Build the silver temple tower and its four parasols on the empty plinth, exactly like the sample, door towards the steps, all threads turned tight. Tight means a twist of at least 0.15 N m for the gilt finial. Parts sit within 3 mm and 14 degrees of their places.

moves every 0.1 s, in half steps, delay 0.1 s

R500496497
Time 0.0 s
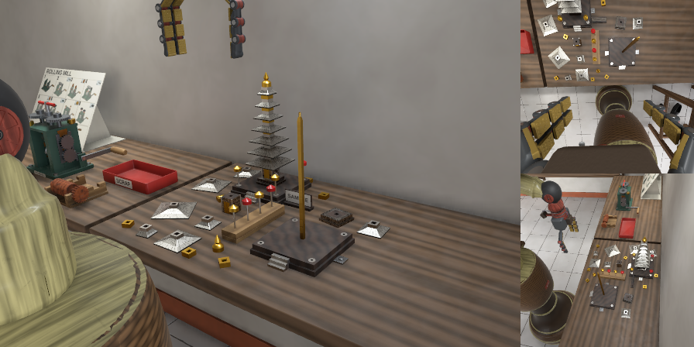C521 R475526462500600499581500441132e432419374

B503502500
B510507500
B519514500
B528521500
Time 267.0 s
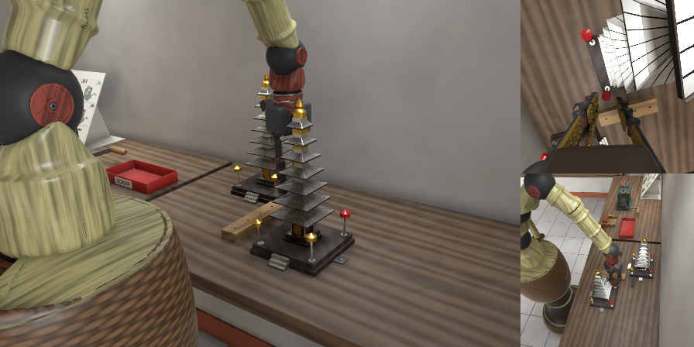C521 R511602501500600499421500438035e473446454

hold
hold
hold
R503506497491500498497
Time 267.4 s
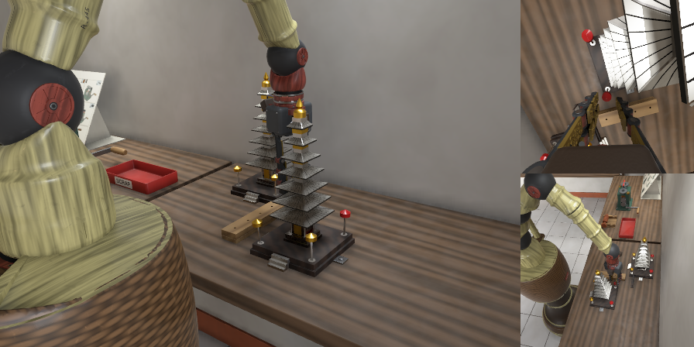C521 R512602501500600499421500438035e474446454

R505516497483500496500
R504524498484500495500
R503524500
R499522494
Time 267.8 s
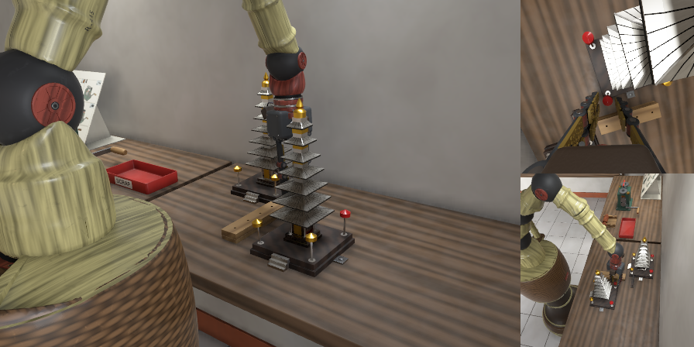C521 R512606501503599490422496438032e474450459

R501516493500500500500
R501508496
hold
hold
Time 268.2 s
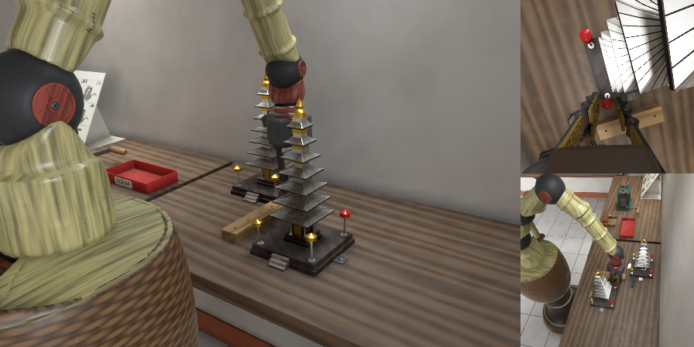C521 R513609500503599489422496438032e476452461

R500498497500500500468
hold
hold
hold
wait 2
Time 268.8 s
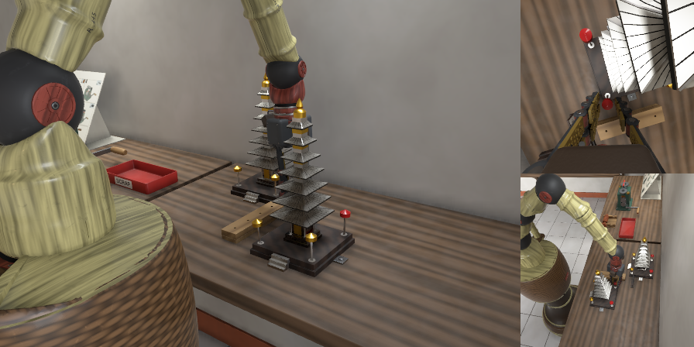C521 R512610500503599489422495438029e476452461

hold
hold
hold
hold
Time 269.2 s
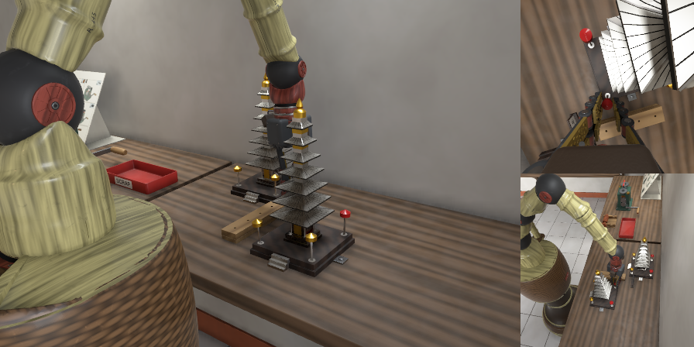C521 R513610500503599489422495438020e476452461

R500496497
R499494494506500502500
R501490493512500502500
R502490491516500503500
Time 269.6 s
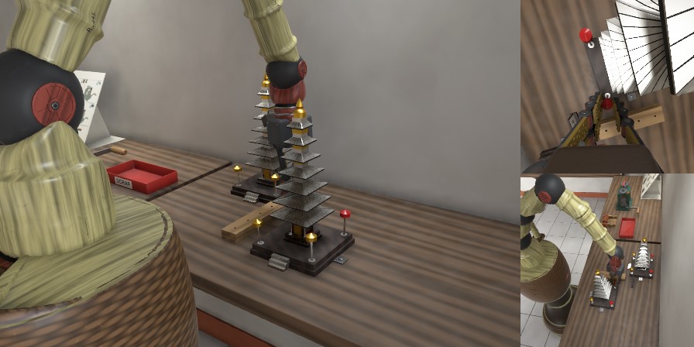C521 R513609500502600492422496438020e476452460

R502494491515500504500
hold
R500502497
hold
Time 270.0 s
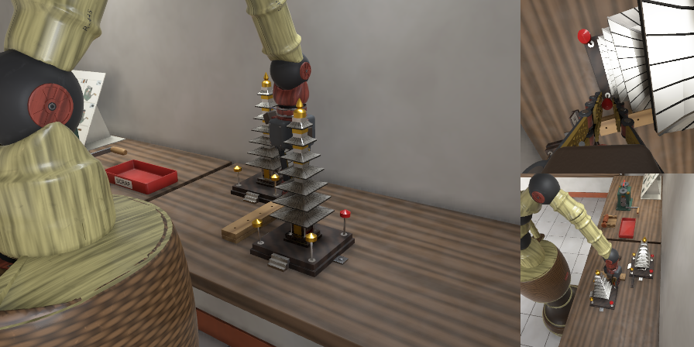C521 R513609499500600500422500438020e477450456

R498500499501500498512
hold
hold
hold
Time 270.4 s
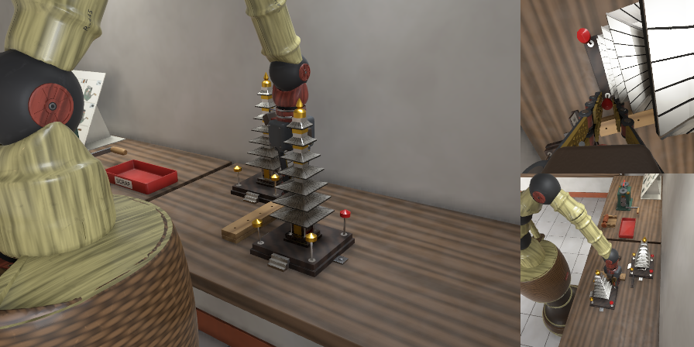C521 R513609499501600500422500438021e477450457

hold
R500498497
hold
hold
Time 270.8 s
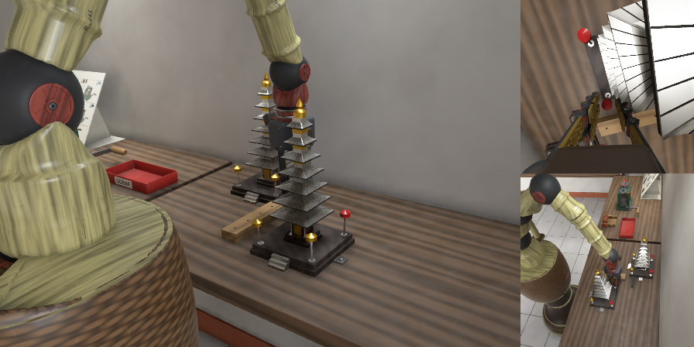C521 R513609499501600500422500438032e477450457

hold
hold
hold
R498496496
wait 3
R500480500
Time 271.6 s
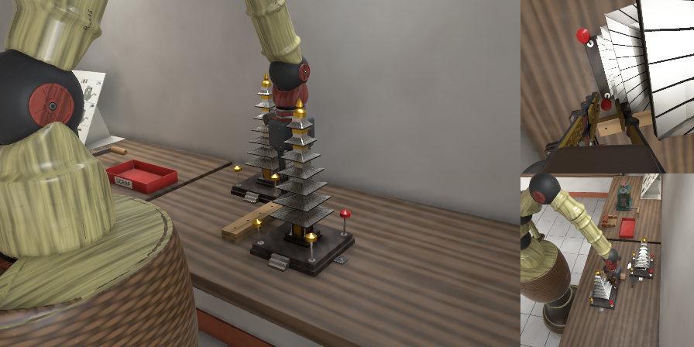C521 R513609499501600500422500438032e477450456

R497460500500500500540
R488440508500500500540
R475430515500500500540
R463426529500500500540
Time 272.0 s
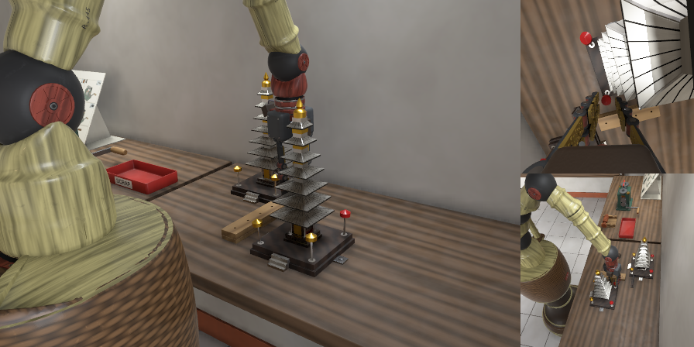C521 R512603500501600500422500438032e474446454

R457430534499500502540
R455436536499500502540
R461440532499500502540
R468454523500500503540
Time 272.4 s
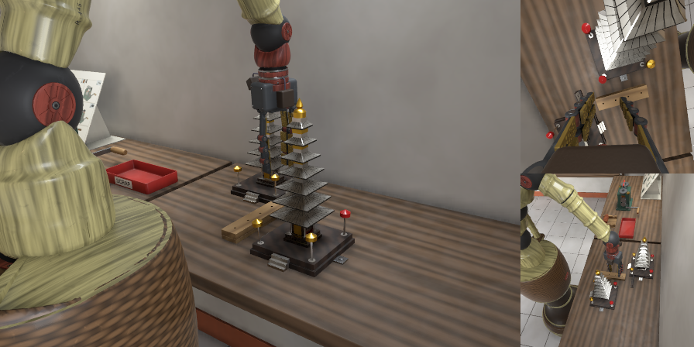C521 R502587507501600500422501438060e462437450

R479468514500500503540
R491484505500500503540
R499492502500500500540
R501498498500500500540
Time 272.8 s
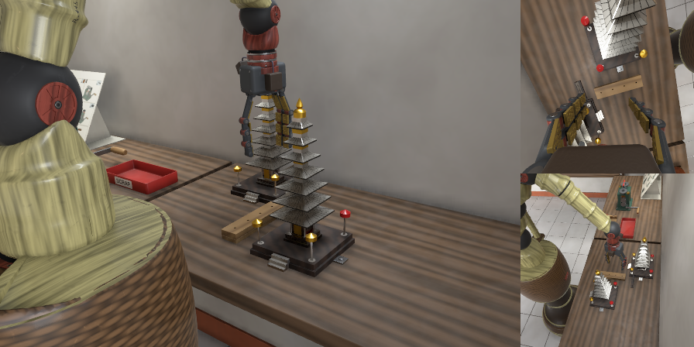C521 R498582511500600499422499438095e460436449

R500498497500500500533
hold
hold
hold
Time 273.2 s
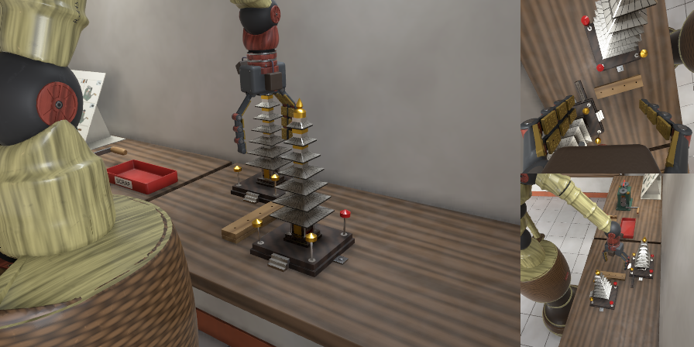C521 R498582511500600499422500438125e460436449

hold
hold
hold
hold
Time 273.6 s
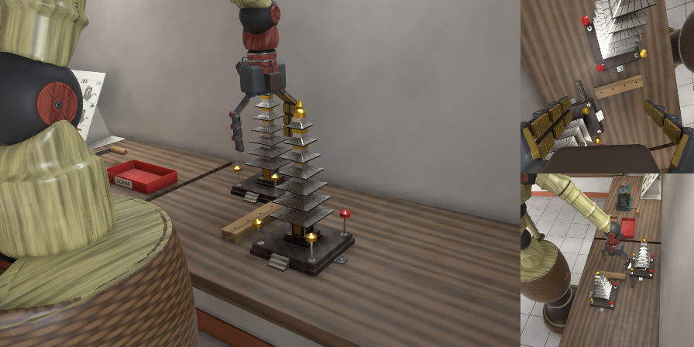C521 R498582511500600499422500438132e460436449

hold
hold
hold
hold
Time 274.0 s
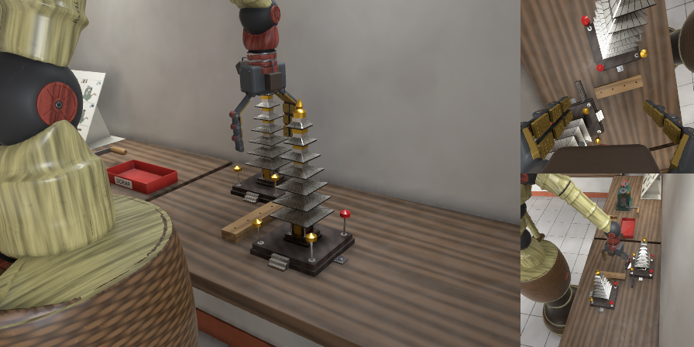C521 R498582511500600499422500438132e460436449

done
